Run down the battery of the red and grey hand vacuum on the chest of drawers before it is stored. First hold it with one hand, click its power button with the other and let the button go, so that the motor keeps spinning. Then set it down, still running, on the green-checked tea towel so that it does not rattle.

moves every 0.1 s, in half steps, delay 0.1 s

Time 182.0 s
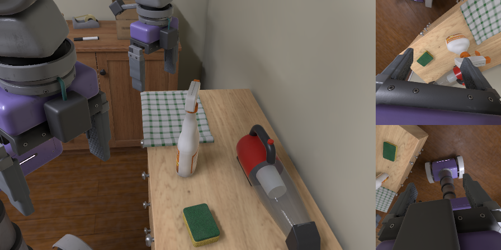C538 R474567311500600500441500419094e400493314 L493584402500600500559500581094e431488423

hold
L512500499502502501500
L529502494502506501492
L554508488506512501500
L578514486511520501483
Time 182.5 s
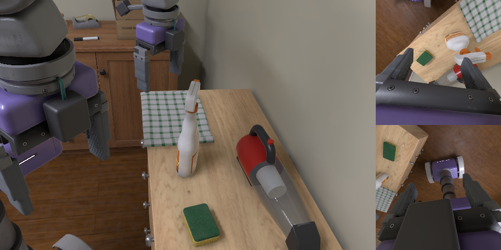C538 R474567312500600500441500419094e400493314 L497584401500600501562499579094e434488422

L589522485514526502500
L591528486516530503492
L586530486517532501500
L581532488517532501492
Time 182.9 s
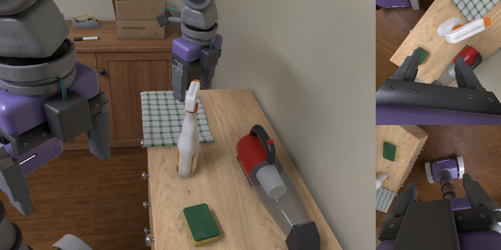C538 R474567311500600500441500419094e400493314 L518590398499599514578492562069e457496412

L578534490517532501500
L576536490517532501495
L573538490517532501500
L571540491517532501500
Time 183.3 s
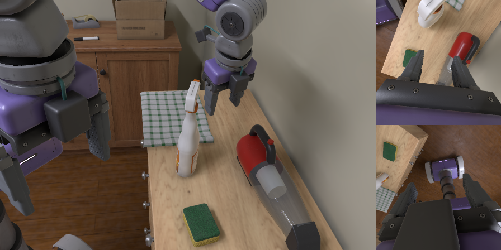C538 R474567311500600500441500419094e400493314 L533597396501597525590488543056e469503406

L572544492517532501500
L577546492517534501500
L580554494517532501500
L582560495514530502500
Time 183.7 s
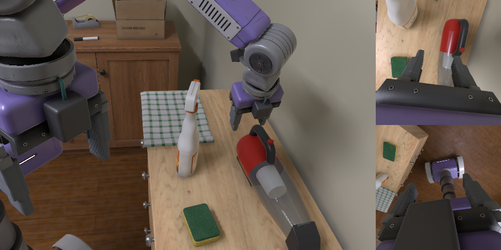C538 R474567311500600500441500419094e400493314 L549607394506593537598487518056e481517398

L578566499513526502500
L572570503511520501500
L554562508507514499500
L532548511
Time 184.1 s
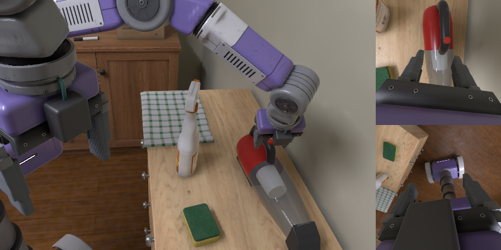C538 R474567311500600500441500419094e400493314 L565621394511590543599489500056e491538390

L515528510
hold
L502502501
hold
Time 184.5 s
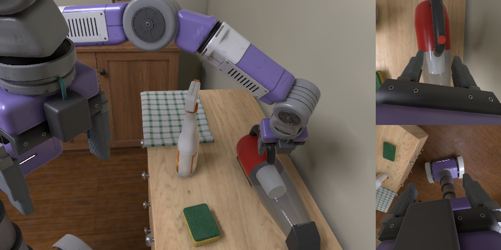C538 R474567311500600500441500419094e400493314 L568626396512589543599488498056e494547389

hold
L501508507
L504522515
L505538522
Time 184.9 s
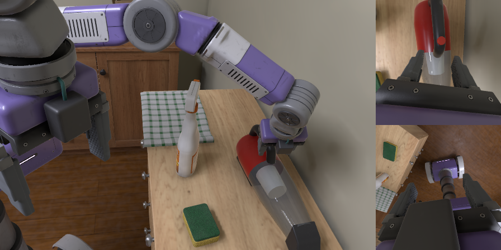C538 R474567311500600500441500419094e400493314 L568628397512589543599487498056e494547389

L508548526500500500460
L506542520500500500460
L505526513500498500460
L502510505
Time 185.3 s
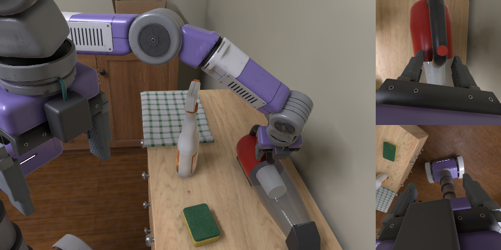C538 R474567312500600500441500419094e400493314 L569637402512589544599488499052e495555391

L499504502500500500460
L500500500500502500462
hold
L500500500500500500500
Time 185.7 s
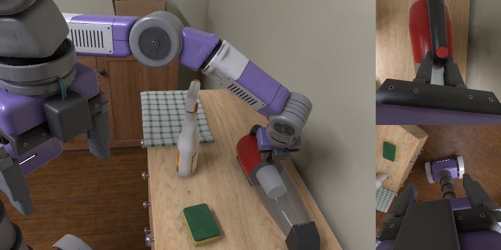C538 R474567311500600500441500419094e400493314 L569638402512589543599488498025e495555391

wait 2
L495490502
L487482505
L477480507
L468482507
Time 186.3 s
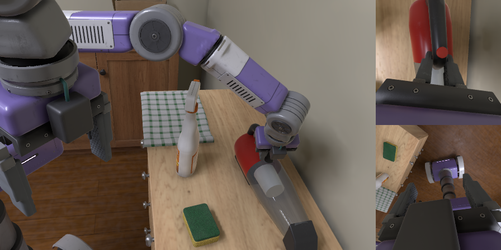C538 R474567311500600500441500419094e400493314 L568637403512589543599488499026e495552392

L463488507
L464486505
L473498505
L482514505500500500510
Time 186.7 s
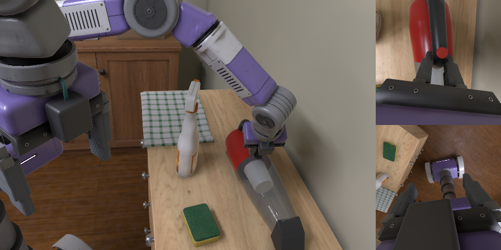C538 R474567311500600500441500419094e400493314 L560636404512589543599487499026e493541394

L490514502500500500509
hold
hold
hold
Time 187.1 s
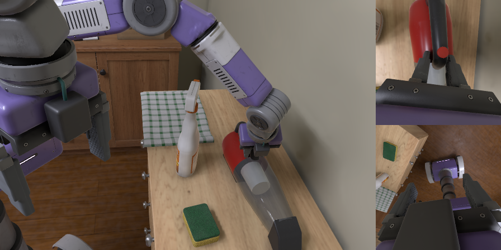C538 R474567311500600500441500419094e400493314 L559637405512590543599487499035e493541394

hold
L500502500502498501500
L499502502499486506500
L498500504498474514500
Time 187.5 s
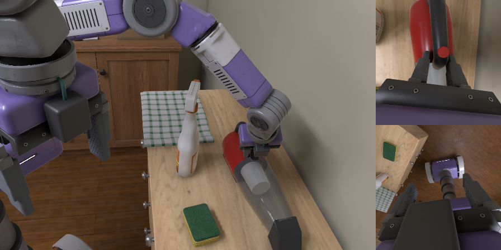C538 R474567311500600500441500419094e400493314 L559638405510589544599488501035e493541394

L497502505496468518500
L496504503497470516500
L496502503498482510500
hold
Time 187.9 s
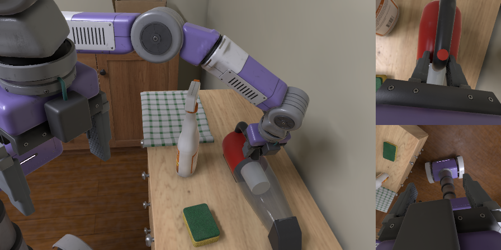C538 R474567312500600500441500419094e400493314 L558638405491591541597500522035e495554394

hold
hold
L500500500500500500466
hold
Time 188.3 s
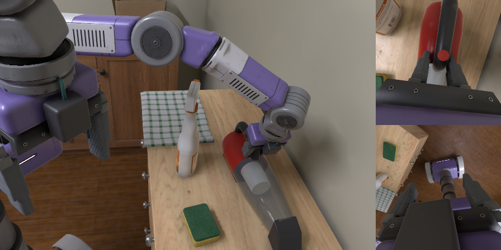C538 R474567311500600500441500419094e400493314 L558638406490591541597500523035e496556394

L500500500
hold
hold
hold
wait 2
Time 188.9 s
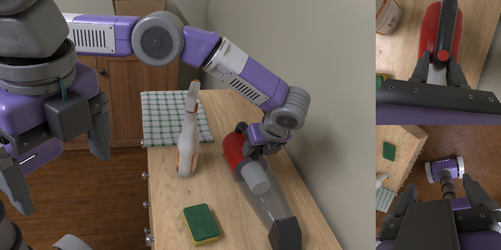C538 R474567311500600500441500419094e400493314 L558638406490591541597500523031e496556394

hold
L500500500500500500500
R501500503500500500460 L501498498
R507494514500496496460 L499486497
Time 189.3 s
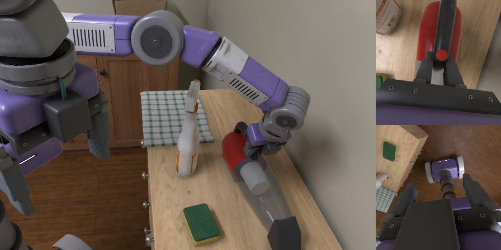C538 R474567311500600500441500419094e400493314 L558638406490591541597500523025e496556394

R511488528499492488460 L499470493
R514482540496486480500 L498444481
R516480550496482476460 L494428462499498497500
R517478552496480471460 L489416435498494499500
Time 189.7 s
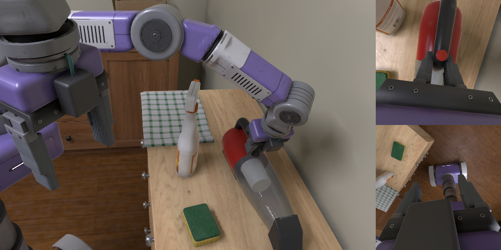C538 R477564318510599499448504415069e398491315 L558631403490590542597500523025e495552393

R519480549497480470460 L484420417498492499500
R521480545497480470460 L480428406498490499500
R520480543494478471467 L473434408498490499500
R518482542494478471500 L467432411498488499500
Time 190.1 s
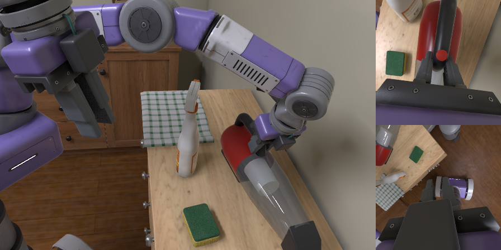C538 R481560329532595499463512408011e391488317 L554616385486590541595500530025e493546385

R519482540497480470500 L462426418498484499500
R519482540497480470500 L453424427498480499500
R519482540494478471500 L445420438498478499500
R518482542494478471500 L436414454498474499500
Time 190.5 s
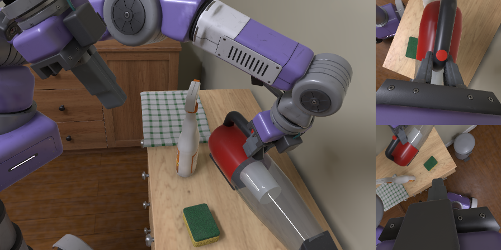C538 R486556338552585503481515403000e385486318 L545602368481590539590500543025e489539377

R518482542495478469500 L428412470498470499500
R520484543497478470500 L424412488498470499500
R521484543497480470500 L421414502498470499500
R524484542497480470500 L423418512498472499500e455416552
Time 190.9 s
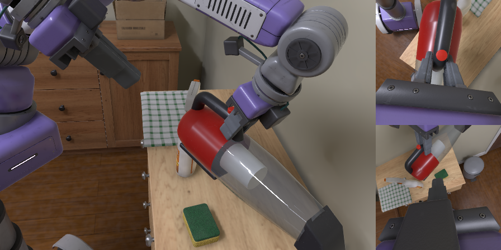C538 R490552347569572511501514401000e382485319 L530584363473590533578500562025e482523379

R523484544494478471500 L427426518498474499500
R527488546494478471500 L444440520498480499500
R531490546496480471500 L462458515500486500500
R538494545496480471500 L481476507
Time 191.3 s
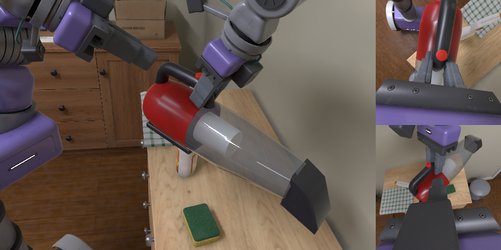C538 R496550357581555521520508402000e383485326 L515570366468591528566500575025e472507389

R544496543496482471500 L495490502498498499500
R540500532497486479500
R531502519498490486500
R516502508500494491500
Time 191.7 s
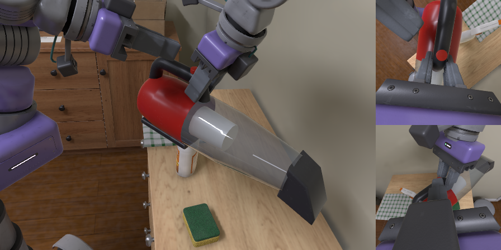C538 R505549366586541530532501405000e388487341 L514569367467590527564500576025e470505391

hold
hold
hold
hold
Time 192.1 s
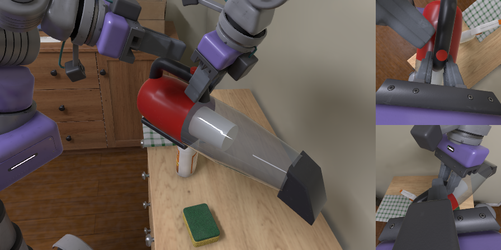C538 R506550366587539531534500406000e391488343 L514569367467590527565500576025e470505390

hold
L499492497
hold
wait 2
R514504504
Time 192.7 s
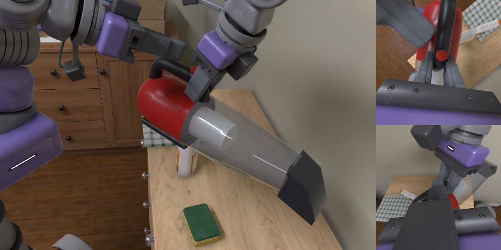C538 R506550366587539531534500406000e391488343 L514569367467590527565500576025e470505390

R527510508
R532516511
R530520512
R519522507
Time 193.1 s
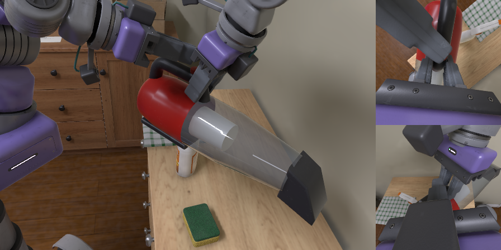C538 R512552368587539531534500406000e395490345 L514569367467590527565500576025e470505390

R505520503
R498516499
hold
R496496500
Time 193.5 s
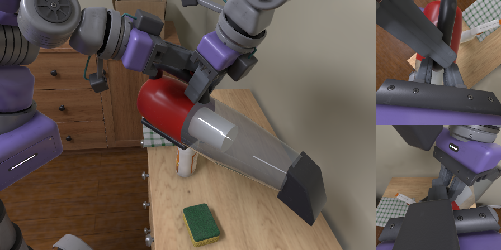C538 R514556369587538531534500406000e399493348 L514570367467591527565500576025e470505391

R494480499
R481472493
R468472489
R463478489
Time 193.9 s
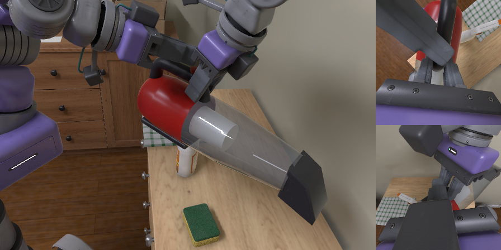C538 R511552368587539531534500406000e397491345 L514569367467590527565500576025e470505390

R469484492
R482492496
R495496497
hold
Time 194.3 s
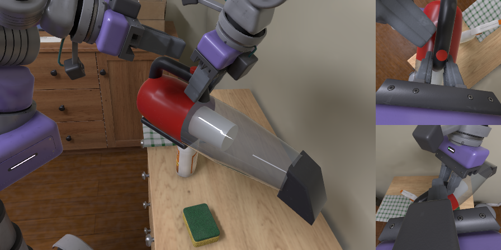C538 R506549366587539531534500406000e391488342 L514569367467590527565500576025e470505390

hold
R483494490 L486494515499506497500
R465490477e467488485 L471494533499512497500
R445488458 L454492555498518499500
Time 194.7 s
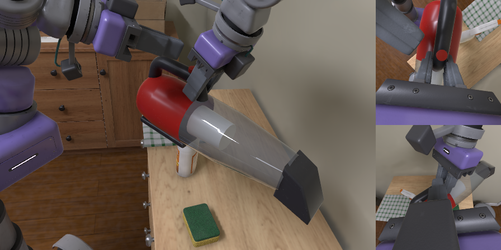C538 R504548364587539531534500406000e389487341 L512569369469591528567500574025e469504392

R433488441 L442492572498522499500
R430490429 L436494583500524500500
R434494429 L437496585500526500500
R451498441 L439498586500526500500
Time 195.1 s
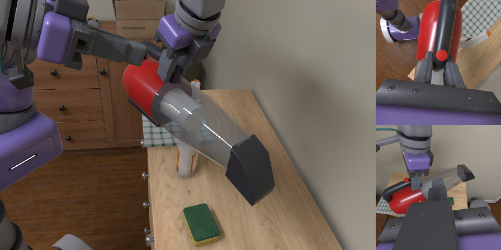C538 R490546351587539531534500406000e378484330 L500570385474591533579500561025e457495404

R468500460500500500540 L440498589500526500500
R484500482500500500540 L445502593500526500500
R494500495499500502540 L450506596498526499500
R500500500499500502540 L459510596498526499500
